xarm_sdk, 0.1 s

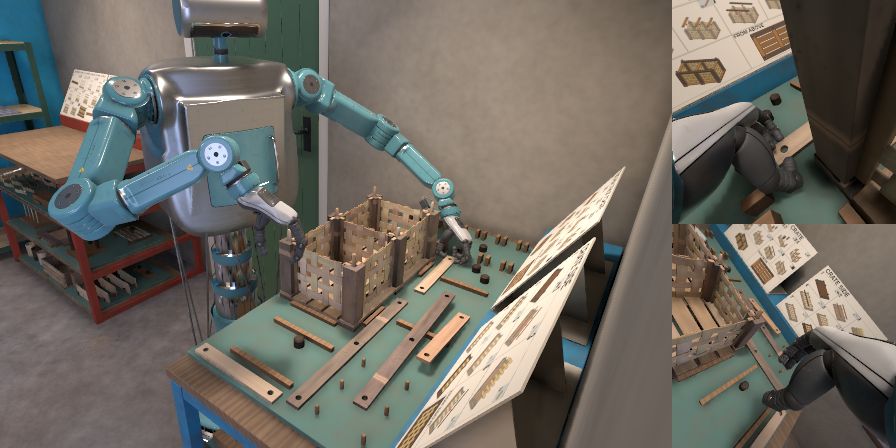R 478 -102 233, 0 0 -100, 82 58 0, 50, tips 15 14 125, 21 79 126, 4 79 126. L 472 473 9, 4 -38 -93, -100 -10 0, 17, tips 17 -23 106, 17 -67 108, 6 -44 74. Base. Camera 1148 -482 655, -71 56 -43, 61 79 2
right.set_servo_cartesian([477.8, -101.7, 232.7, -179.8, -0.2, 125.3])
right.set_gripper_position(442)
right.move_thumb(15.1, 14.0, 124.7)
right.move_index(20.9, 78.9, 125.6)
right.move_middle(4.5, 79.0, 125.8)
left.set_servo_cartesian([471.6, 473.3, 8.6, -179.7, -22.2, -84.4])
left.set_gripper_position(150)
left.move_thumb(16.9, -23.5, 106.1)
left.move_index(17.4, -66.9, 107.5)
left.move_middle(6.1, -43.9, 74.0)
base.move(0.0, 0.0, 0.0)

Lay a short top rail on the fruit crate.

right.set_servo_cartesian([477.7, -101.4, 232.9, -179.8, -0.2, 125.3])
right.set_gripper_position(440)
right.move_thumb(14.9, 14.2, 124.7)
right.move_index(20.9, 79.1, 125.6)
right.move_middle(4.5, 79.0, 125.7)
left.set_servo_cartesian([471.5, 473.2, 8.4, -179.7, -22.2, -84.4])
left.set_gripper_position(7)
left.move_thumb(17.5, -30.7, 104.1)
left.move_index(18.5, -60.8, 104.5)
left.move_middle(6.1, -43.9, 71.5)
